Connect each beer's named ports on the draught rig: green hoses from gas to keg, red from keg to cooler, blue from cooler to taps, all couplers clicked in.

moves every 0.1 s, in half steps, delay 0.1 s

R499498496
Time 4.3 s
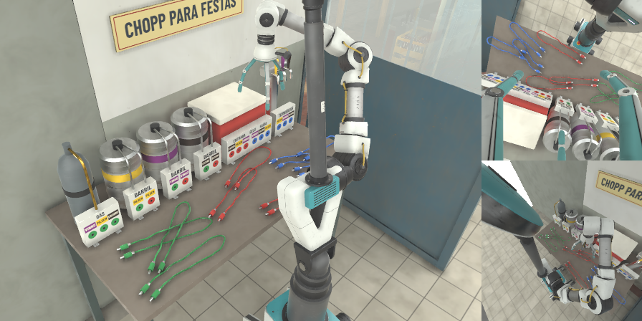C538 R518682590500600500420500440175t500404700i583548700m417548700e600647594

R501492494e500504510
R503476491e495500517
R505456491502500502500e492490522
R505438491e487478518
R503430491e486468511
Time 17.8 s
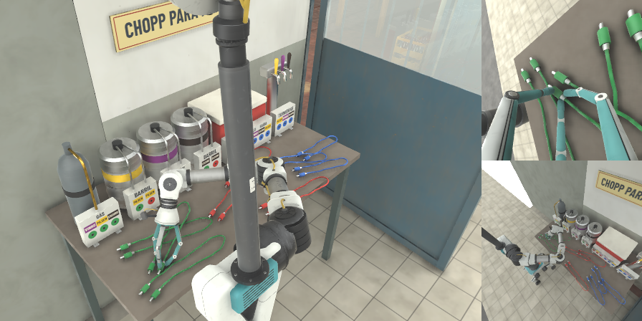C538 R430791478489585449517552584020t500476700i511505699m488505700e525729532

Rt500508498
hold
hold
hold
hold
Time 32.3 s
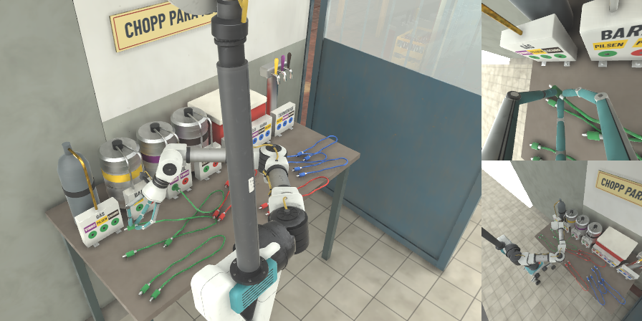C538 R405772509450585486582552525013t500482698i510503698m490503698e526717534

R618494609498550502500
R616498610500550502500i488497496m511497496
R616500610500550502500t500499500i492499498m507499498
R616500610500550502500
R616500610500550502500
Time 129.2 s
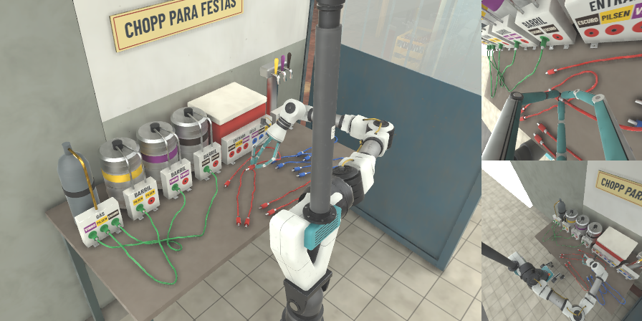C538 R513771598445580478575560529009t500487697i505503698m487507699e628712568

R519498539501572504500
R517498540501572504500
R517500540501572504500m513495495
R515498538500572502500
R515500538500570502500
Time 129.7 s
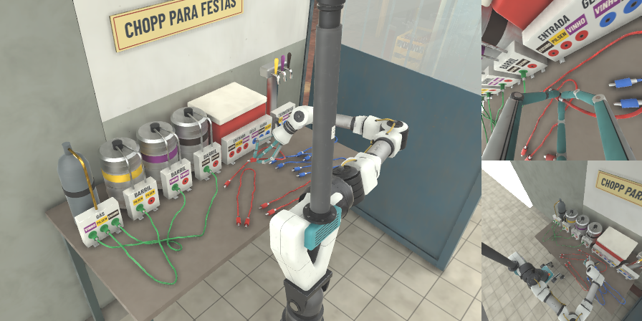C538 R517771609440579509578561490009t500488698i505503698m487507699e638707561

R512500536500568502500
R509502539500562502500
R505504540503556504500
R495514543503546506500m514495495
R488524551505536507500
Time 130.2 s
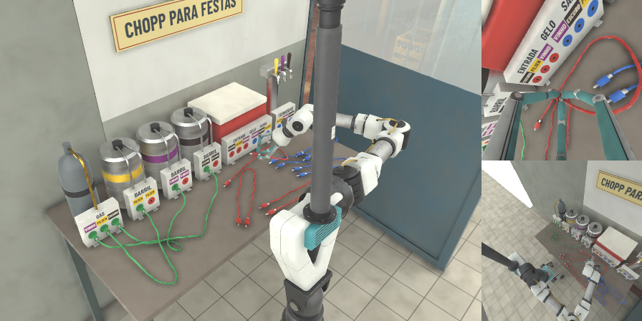C538 R519772620448578534566562457009t500488698i505503698m487507698e639706560

R483532554508528509500t500501499
R479536554508520509500
R482534548508516509500t500501500
R484528537507512507500m514495495e478508516
R492518522
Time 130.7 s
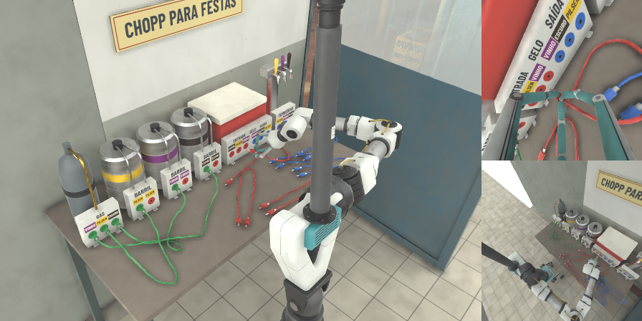C538 R516778631450573546553568450009t500487698i505503698m487507698e634710564

hold
hold
R500498498i487500496
Rm514496495
hold
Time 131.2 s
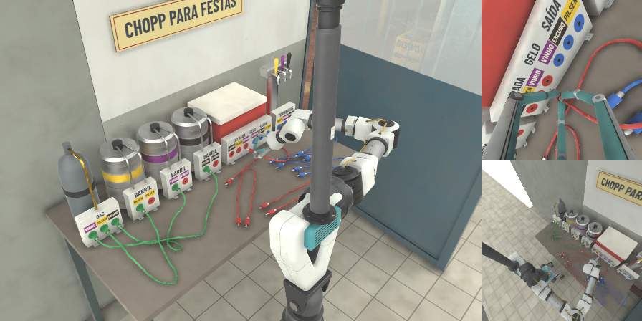C538 R515780634451572549551570450009t500487698i505503698m487507698e632710565

Rm515495495
Ri486499495
Rm514495495
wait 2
R501496504t499500500
R500496510
R499494516
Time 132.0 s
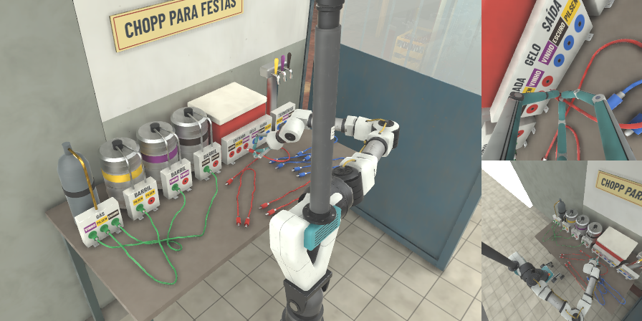C538 R515780634451572549551569450010t500487698i505503699m487508698e632710565

R499494516
R499494516
R499494516
R496496513
R492500510
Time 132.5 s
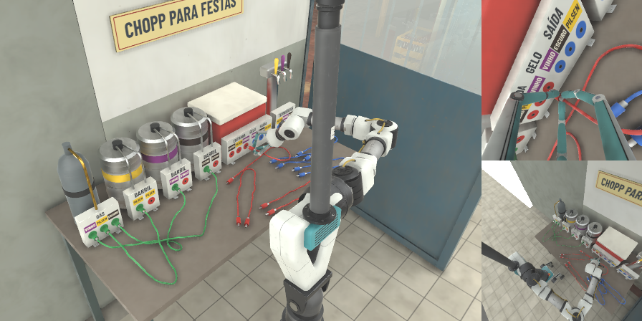C538 R515779638451572549551569450010t500487698i505503699m487508698e631710566

R491502506
R490502504
R490500504
R490498504t499500500
R492498501497506505500t499500500i487499495
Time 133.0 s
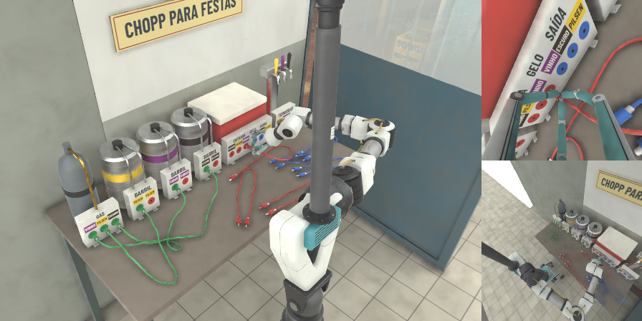C538 R513780640451572549551569450010t500487698i505503699m487508698e629711567

R493498497493512509500t499500500
R491500495490516514500t499500500i487499495m513494495
R491500495491516516500m513493495
R491500495491516516500
R491498495491518516500m512492495
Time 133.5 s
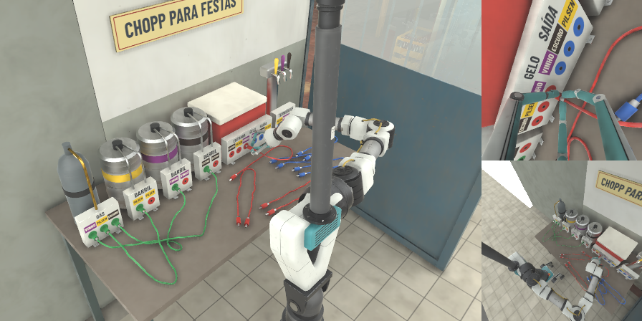C538 R513780640450571549542570442010t500487698i506504699m488509698e628711567

R489498496491518516500
R489498496490518514500
R489496496494512511500
R491496497
Rm511491495
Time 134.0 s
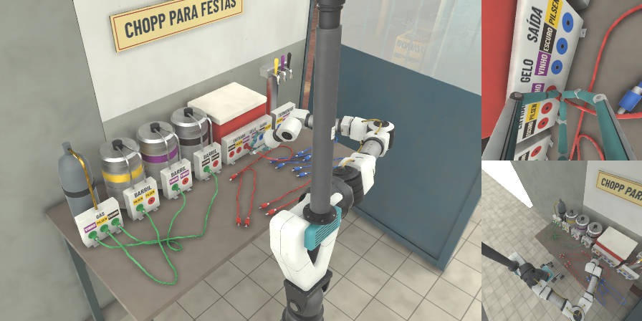C538 R512781640449570550529569434011t500487698i506504699m489510698e628712567

hold
hold
R490496502507500507500t499504499i480496493m519486492
R487496504512500512500t500505498i479496492m520485491
R485494507517500517500i479497492m516487492
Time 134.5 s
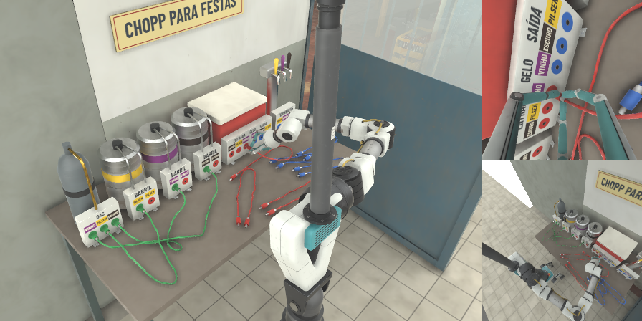C538 R511780640448568551527570434009t500488698i506503698m488509697e629712567

R487494506518500519500t500509497i482490492m516488494
R483492509518500519500i482489492
R480492512515500516500
R476490516
R475486519i481488492
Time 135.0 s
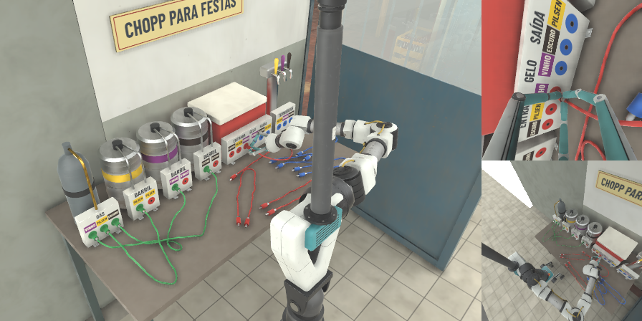C538 R510780641442557558519579442008t500493696i506505698m490512698e631712566

R478488516t500505498m516485494
hold
hold
hold
R492496501
R505500491t500502499m516485494
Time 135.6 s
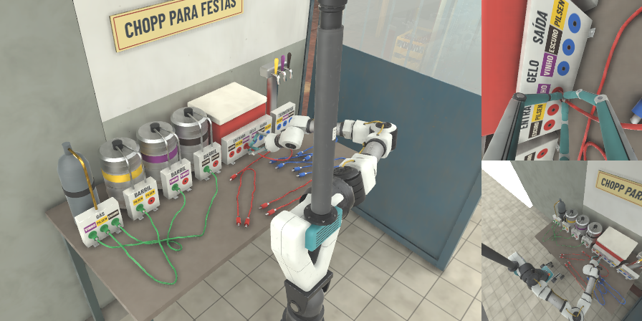C538 R510779642442557558519579442008t500495695i507507698m490514698e630712566

R510502486500498500500t500498501i488490495m510488496
R512502486495498495500t500490503i503500499m499495500
R508496488488500488500t500486503i512508501m492501501
R505492493483500483500t500486502i515511501m491503501
R503480493483500483500t500492501m492504501
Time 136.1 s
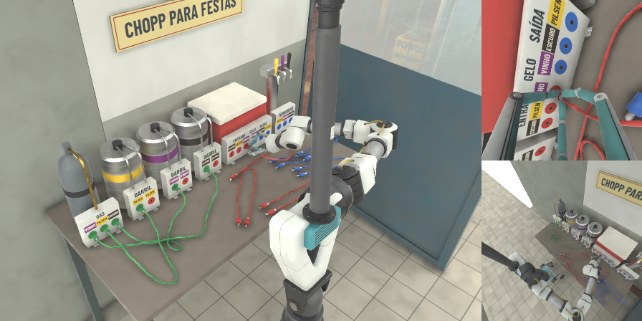C538 R511780640442559557521578441016t500484698i510505698m486508699e632712565

R503466491485498484500i504502500m497502500
R507442483490496490500
R512426476494490491500t500501500m501500500
R510432466496476490500
R507446458496462489500
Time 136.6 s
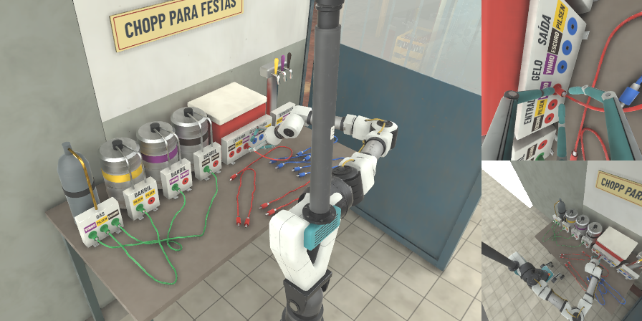C538 R513774638448569550529569434035t500476699i521512699m479512699e631710566

R501462449496444487500
R496470444497432484500
R489476439499422484500
R483484438502418486500
R477492439504414489500
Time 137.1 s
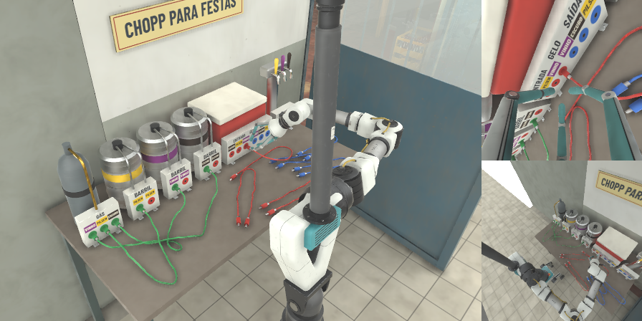C538 R513766627441576527558563449034t500477699i521512699m480512699e634709564

R473498440505414491500e458514526
R471498440507414493500e450512529
R469500440507414493500
R469500438509414494500
R469502440509414494500
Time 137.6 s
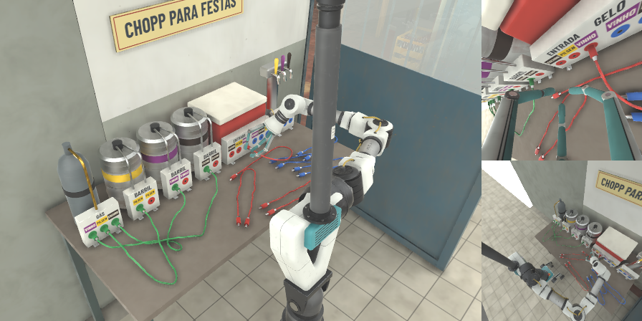C538 R508766613441580493581559494034t500477699i521512699m480512699e625711569

R469502438510414496500
R467502439510414496500
R467502439510416496500
R467504441510420496500
R469514438510426498500
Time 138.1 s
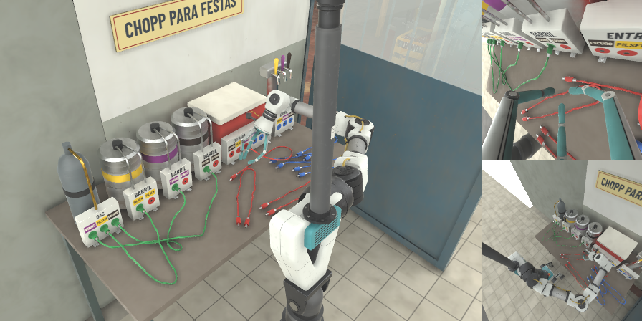C538 R502767599456583466570555545034t500477699i521512699m480512699e609715576

R471530438508434499500
R475548439508442499500e441514510
R476560441506452499500
R481558448504462501500
R485550458504472501500
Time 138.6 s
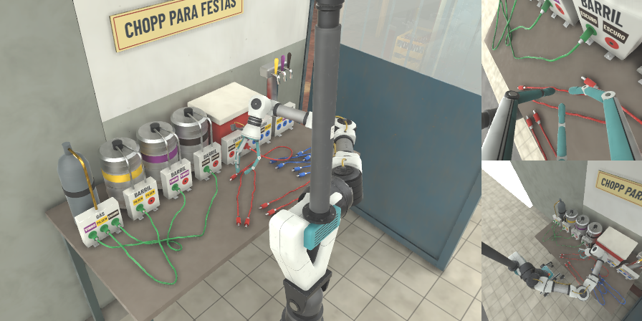C538 R497774587476586455543551574034t500477699i521512699m480512699e595717579

R491532473
hold
hold
hold
hold
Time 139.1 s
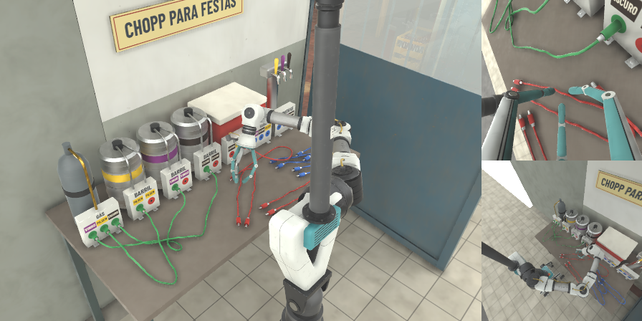C538 R496781582481587454533550580034t500477699i521512699m480512699e592720579

R504516497
R506534499
R506544499
R506542499
R511532496
R521526494
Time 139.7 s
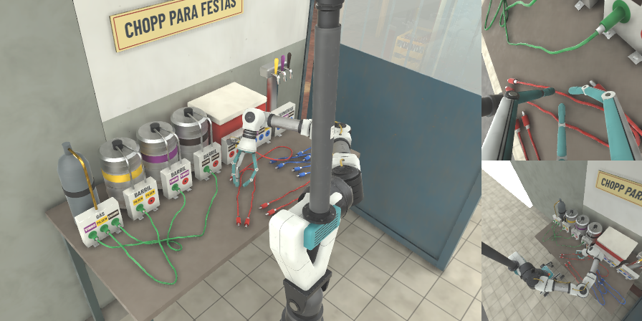C538 R496787582481587454533550580034t500477699i521512699m480512699e592722579

R535514494
R547506492
R556500492
R555494490i499501501
R532472497m498501501
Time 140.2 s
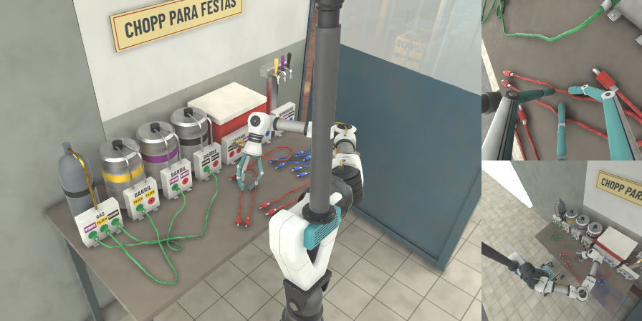C538 R503790581480587454533550580033t500477699i521511699m481511699e599722578

R503450504500502498500m498501501
R476448526500512500500
R466462550498524500500
R465480569498532500500
R465488579498536500500m500500499e473496507
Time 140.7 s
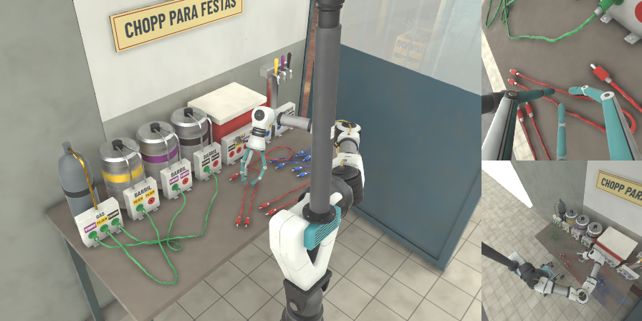C538 R505783584478587455538550578034t500477699i520512700m479512700e601720578

R467494581500538500500
R469496576500536502500
R475496565500532502500
R480498550500526502500
R485498531
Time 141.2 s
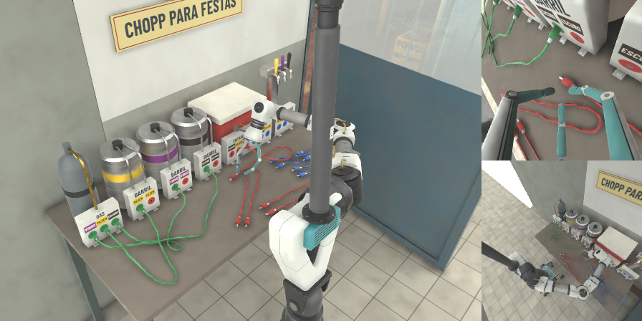C538 R497782601467586461555551566034t500477699i520512700m479512699e596720579

hold
hold
hold
hold
R492512487500502500500
R482524479
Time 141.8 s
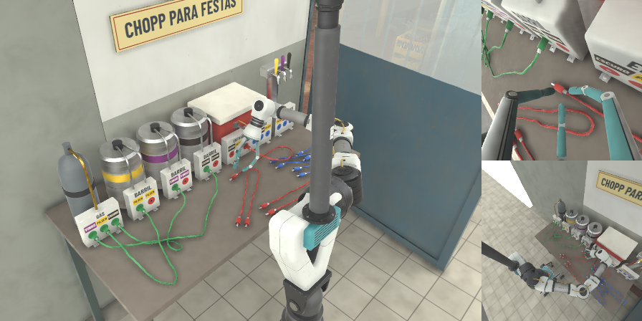C538 R495782605464586463559551562034t500477699i520512700m479512699e594720579

R480538477
R485542482
R492540491
R497532494
R499520496
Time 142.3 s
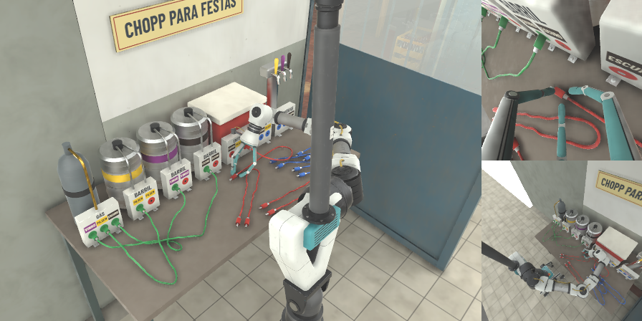C538 R492789603464586463560552561034t500477699i520512700m479512699e593723579

Ri501501500m500500501
hold
Rt500504500i496500500m503500501
Ri497500501m503501501
Rt500499500i497500501m504501501
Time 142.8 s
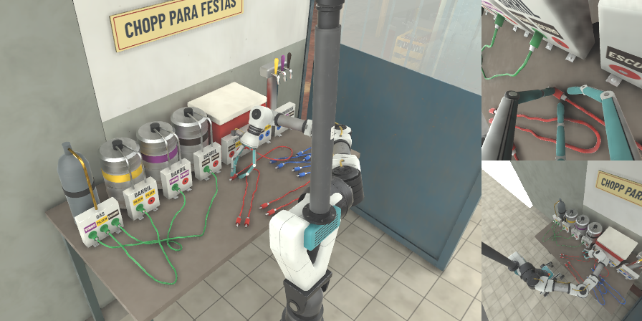C538 R492790603463586463560552561030t500477699i519509698m481508699e593724579

Ri496499501m504500501
Rm504500500
Ri496500500m504500500
Ri495500500m504500500
Ri495500500
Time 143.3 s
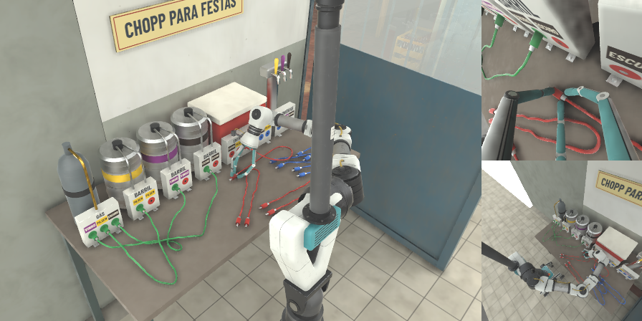C538 R492791603463585463560552561023t500476699i513506699m486506699e593724579

Ri496499501m500502501
Rt500503499i497499499m504500499
Rt500507498i493497497m509497497
hold
Rm507497498
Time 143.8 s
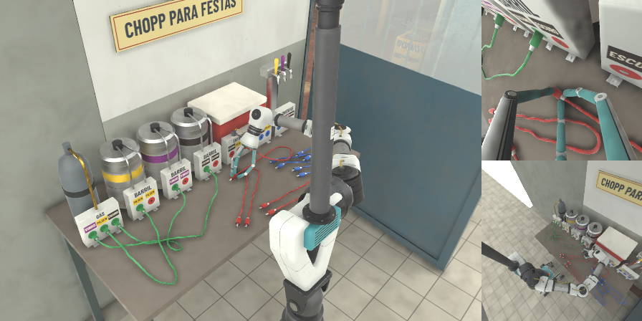C538 R492791603463585463560552561019t500476699i510505699m488506699e593724579

Rm506496498
hold
hold
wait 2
R501476494502502498500m505495498
R498444490502506498500i494496497
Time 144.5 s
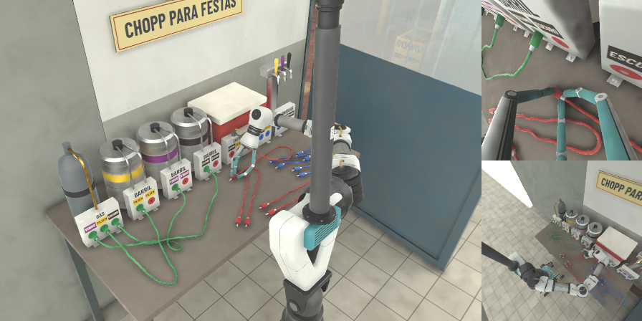C538 R492791603463585463560552561018t500477699i510505699m489506698e593724579

R494400479502518500500
R490372465502530500500i493497497m509496497
R483370450500546500500t500504499i491497497m510495496
R471386440498558502500t500505499i490496497m511495496
R462426433498566502500i490496496m511495496e547466492
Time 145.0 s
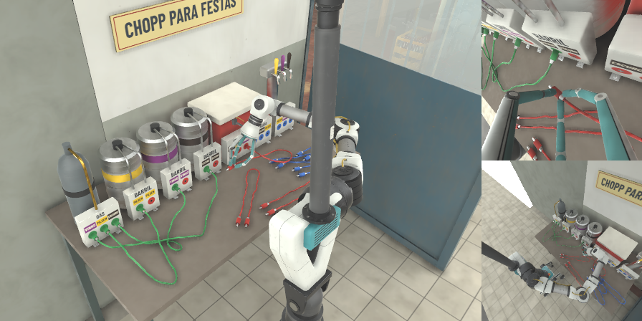C538 R490771598458586471570551549014t500481698i509503698m489504698e599717579

R456462431499570504500
R451490429497570505500i489497496
R447504428497570507500m511495496
R445508430497572507500m512495496
R445510428499572506500
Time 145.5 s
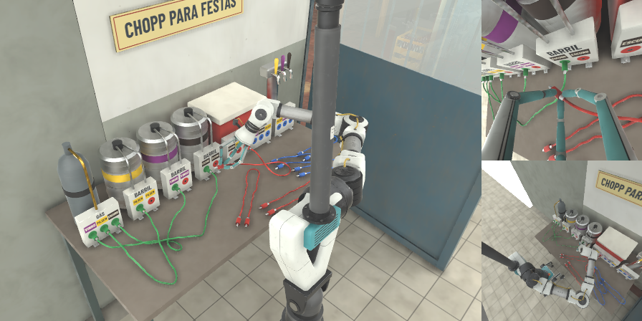C538 R480765586447585494584553510013t500482698i508503698m489504698e606712577

R443508429499572506500
R443508429499572504500
R443508431501570504500i488498496m512495496
R444508437501568504500
R448510444503562506500e382498508
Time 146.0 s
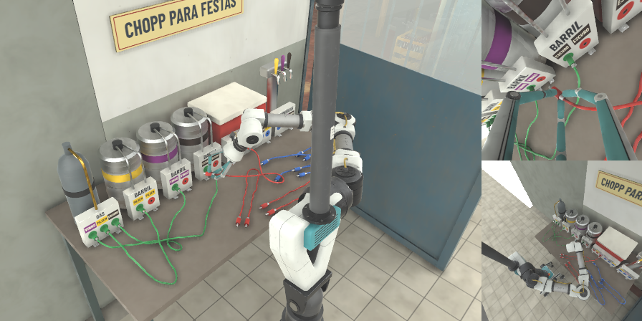C538 R468767574448583521577556470013t500482698i509503698m489504698e594711580

R449514452503554508500e385502502
R449526464506542509500t500499500i491501497m508497497
R447538477508532513500
R445546487511522514500
R448550495513516514500
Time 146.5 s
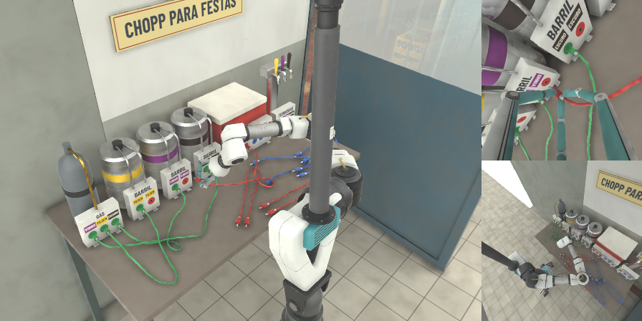C538 R458772568453579540560562449014t500481698i509504698m490505698e572712581

R453546498512512512500
R463538498510508510500
R477524498
R489512498
hold
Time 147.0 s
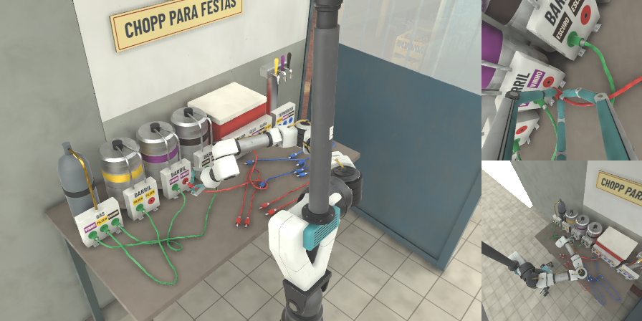C538 R450780569450572548552569450014t500481698i509504698m490505698e562719579

Ri490501497
Rt500500501
Rm509497497
hold
hold
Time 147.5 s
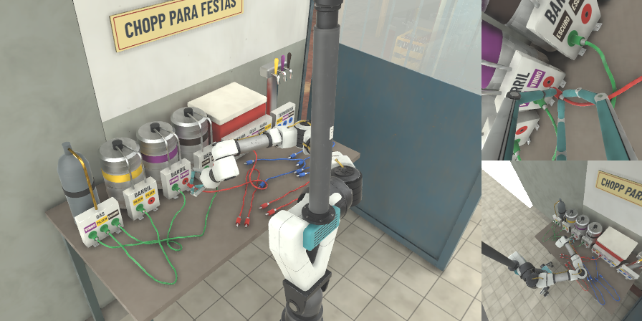C538 R449780569450572548552569450014t500481699i509504698m490505698e562719579

R500498502m508496497
R499500508
R500500512
R498502514500502500500
R496502511
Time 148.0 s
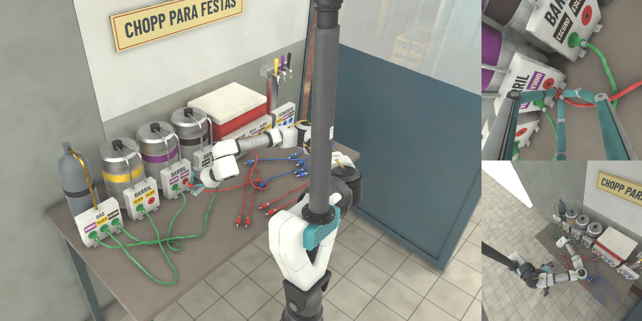C538 R449780570450572548552569450014t500481699i509504698m490505698e562719579

R493502509
R491502506
R490502504i491501497
R490502504
R490500504
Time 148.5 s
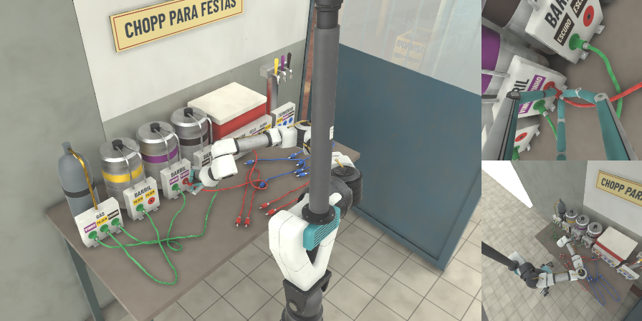C538 R448781572451572549551569449014t500481699i509504698m490505698e562720579

R490496504496506503500
R490494500491512506500i490501497e494498499
R488494500487518506500t500501500i489500497m509495497
R488494500485518507500t500502499i488499496m509493496
R490494500489514506500t500505498i490494496m509494496
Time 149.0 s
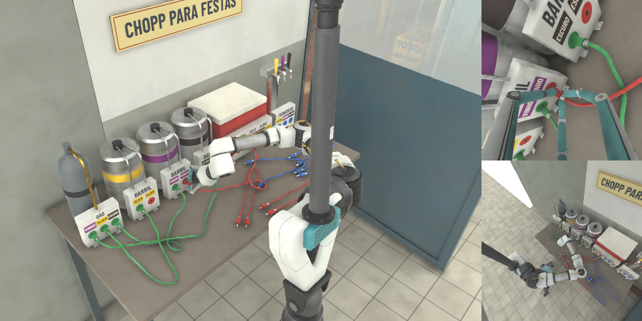C538 R446781573452573548546568443015t500481699i509505699m490507698e560720579

Ri489493495m510493496
R494496501498504502500t500503499
Ri488495495
Ri488496496
hold
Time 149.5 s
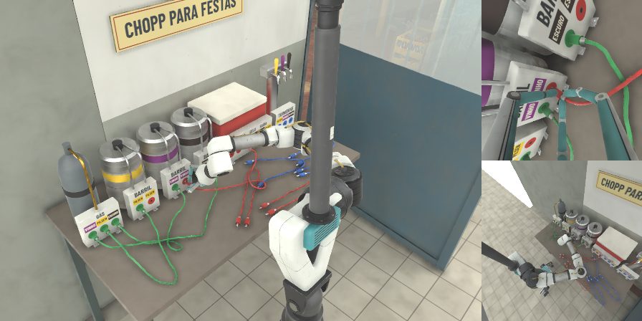C538 R446781573453575547542566438013t500483697i510505698m491507698e559720578

R496498503505500505500t500505498i482493493m514490494
R495500505513500514500t500506498i481492492m515489493
R493500507520500521500i480492492
R491500508524500524500m516490493
R490496510524500524500i481494493m515490494
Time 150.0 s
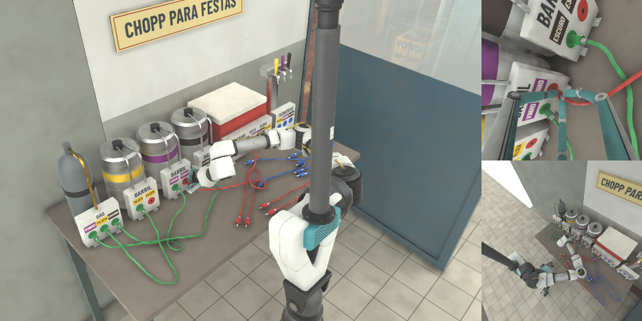C538 R445781573448568551538572442011t500486696i510504698m491507698e560722578

R486496513522502523500t500503500i481494493
R483492517517502517500t500501500
R479490520t500505499i481489493m516487494
R483490517
Rt500505499i481488493
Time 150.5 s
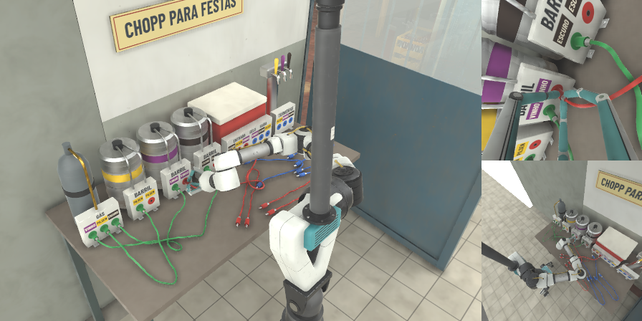C538 R444780574441556558530582451009t500490696i509507698m493509698e562726578

Rt500504499i480487492m516485493
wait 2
R495496505
R505500495e509500503
R510502488500500500500t500499500i487491495m510489496
R512500486495500495500t500492502i501500499m497498499
